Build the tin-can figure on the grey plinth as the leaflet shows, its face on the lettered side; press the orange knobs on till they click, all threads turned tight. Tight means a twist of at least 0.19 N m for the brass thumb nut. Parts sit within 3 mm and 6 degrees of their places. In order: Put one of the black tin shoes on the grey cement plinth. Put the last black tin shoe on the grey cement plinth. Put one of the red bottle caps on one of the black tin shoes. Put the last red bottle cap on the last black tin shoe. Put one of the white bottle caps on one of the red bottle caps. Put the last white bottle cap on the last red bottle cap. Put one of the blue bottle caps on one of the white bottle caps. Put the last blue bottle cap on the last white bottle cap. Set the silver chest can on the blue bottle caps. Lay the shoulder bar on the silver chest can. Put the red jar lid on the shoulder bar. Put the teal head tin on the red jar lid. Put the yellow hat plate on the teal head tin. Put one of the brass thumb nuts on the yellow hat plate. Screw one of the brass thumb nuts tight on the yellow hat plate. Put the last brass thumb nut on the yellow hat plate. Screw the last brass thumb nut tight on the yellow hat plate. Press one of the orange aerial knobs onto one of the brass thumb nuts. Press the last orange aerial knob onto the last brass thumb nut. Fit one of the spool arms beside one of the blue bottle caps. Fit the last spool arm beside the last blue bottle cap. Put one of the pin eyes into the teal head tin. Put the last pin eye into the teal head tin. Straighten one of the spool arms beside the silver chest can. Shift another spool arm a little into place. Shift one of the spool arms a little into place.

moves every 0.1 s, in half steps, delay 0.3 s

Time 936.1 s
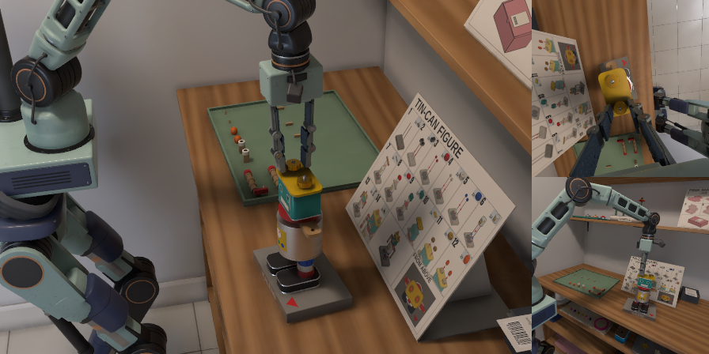C533 R505687555501600499408501460034e430603599

R500500500500396500500
R500500500500394500500
R500500500500394500500
R500500500500396500500
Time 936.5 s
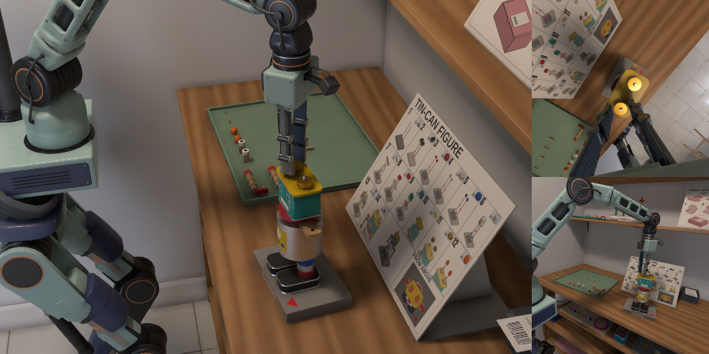C533 R505687555500600500463500407034e429603596

R500500500500396500500
R500502500500394500500
R500500500500396500500
R500498500500396500500
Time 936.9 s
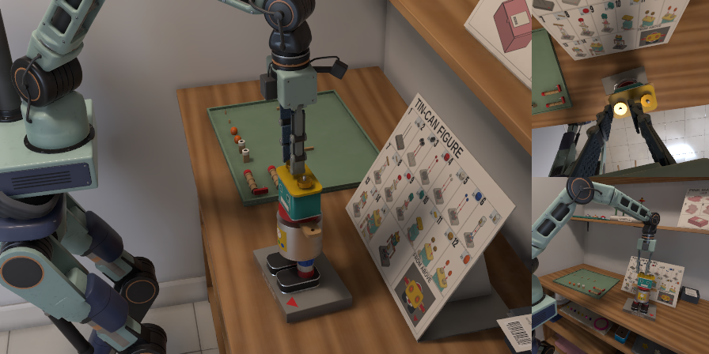C533 R505687555501600500530499405034e427603592

R500500500500396500500
R500500500500394500500
R500500500500396500500
R500500500500394500500e491506473
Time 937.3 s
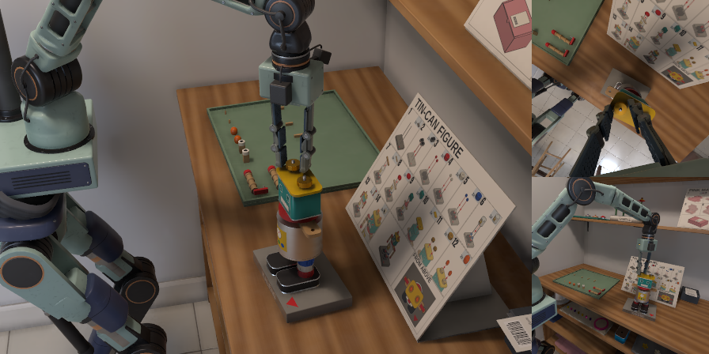C533 R505687555501600500593499463034e425604589

R500500500500398500500
R499500498500416500500
R500500500500442500481
R500500500500488500500
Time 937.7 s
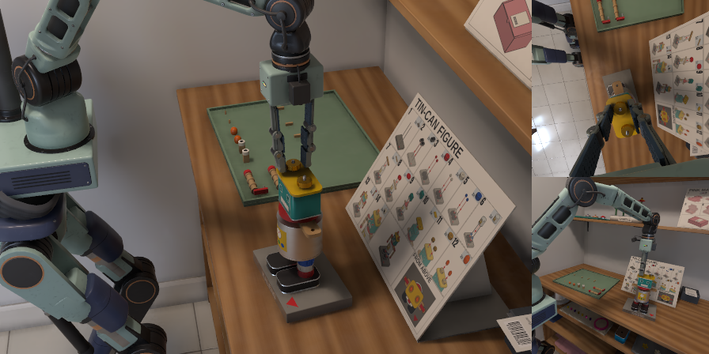C533 R505687555501600499595500531034e423605584

R500500500500536500500
R501500502500574500500
R500500500500596500500
R500500500500604500500
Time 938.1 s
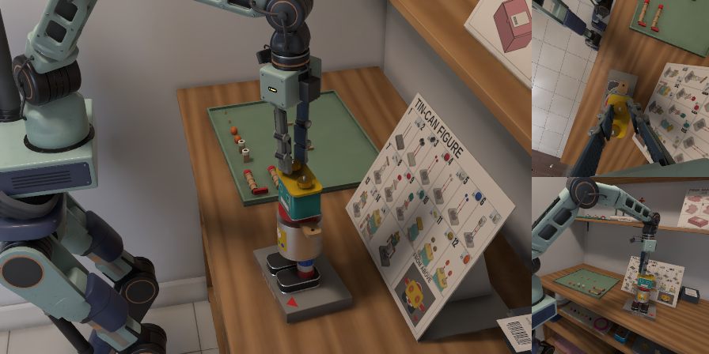C533 R505687554501600500568500573026e422605582

R500500500500606500500
R500500500500606500500
R500500500500606500500
R500500500500604500500
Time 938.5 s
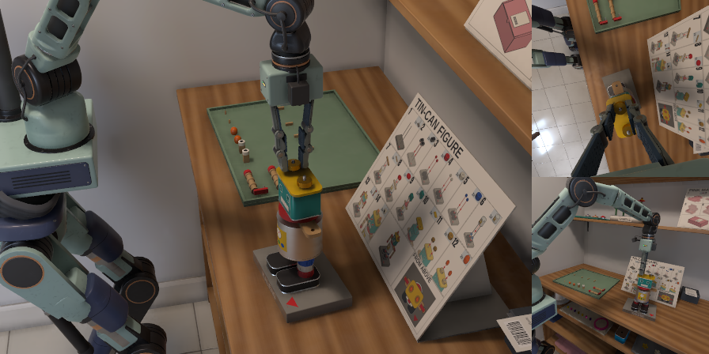C533 R505687554501600500598500518024e424604586

R500500500500606500500
R500500500500604500500
R500500500500604500500
R500500500500604500500
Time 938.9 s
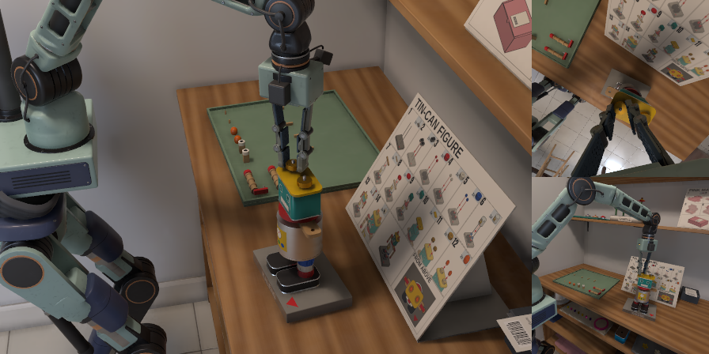C533 R505687554501600500581499442024e426603590

R500500500500606500500
R500500500500606500500
R500500500500606500500
R500500500500606500500e507502510
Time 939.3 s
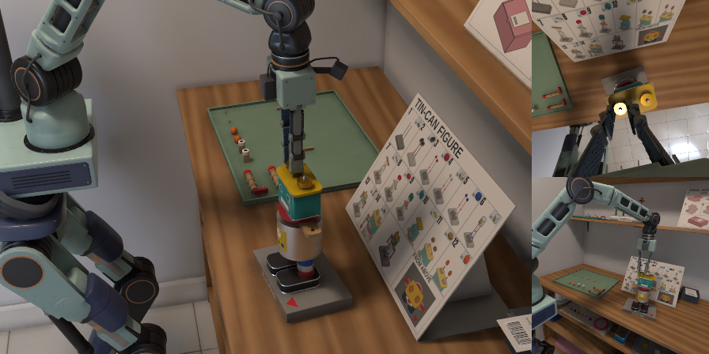C533 R505687554501600500517500401024e427603594

R500500500500606500500
R500500500500606500500
R500500500500606500500
R500500500500606500500
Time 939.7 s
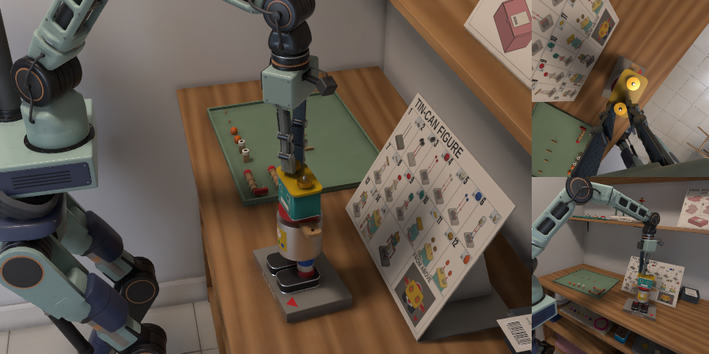C533 R505687555501600500450500413024e429603597

R500500500500604500500
R500500500500606500500
R500500500500604500500
R500500500500606500500
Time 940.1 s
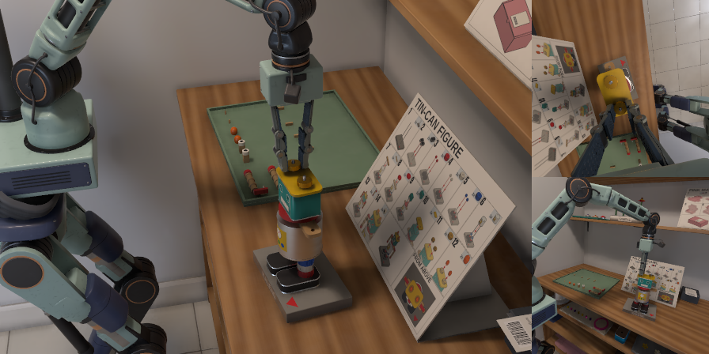C533 R505687555501600500404501474024e431603600

R500500500500606500500
R500500500500606500500
R500502500500606500500
R500502500500604500500
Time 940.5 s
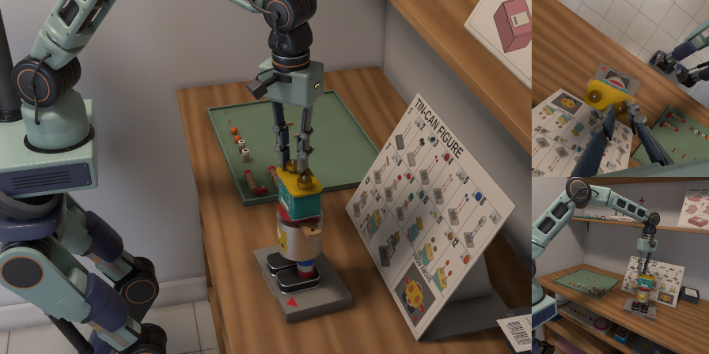C533 R505687554501600500419501558024e433604604

R500502500500604500500
R500500500500586500500
R500500500500564500500
R500500500500534500500
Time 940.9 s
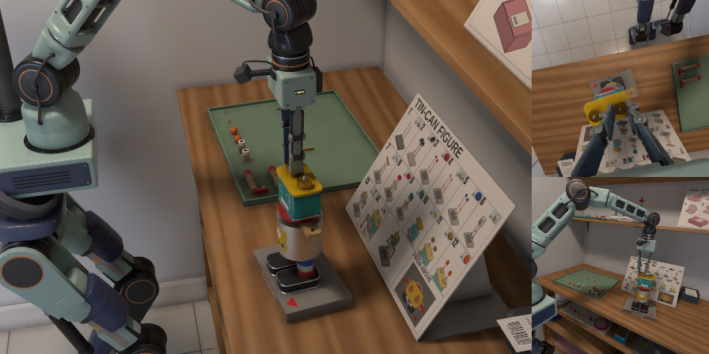C533 R505687554501600500484500599024e436605608

R500500500500512500500
hold
hold
R500500500500476500510
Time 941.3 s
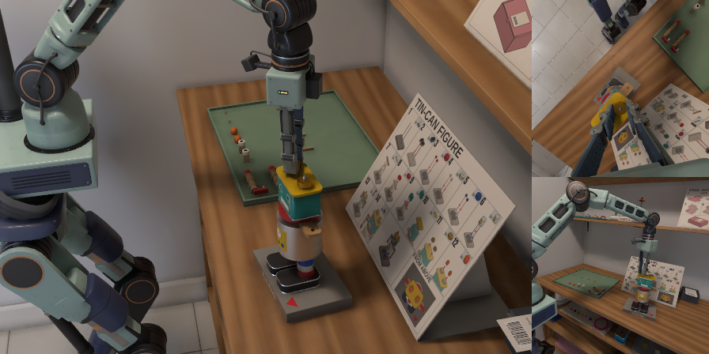C533 R505687554501600500532500595024e438606610

R500500500500448500500
R500500500500422500500
R500500500500404500500
R500500500500398500500
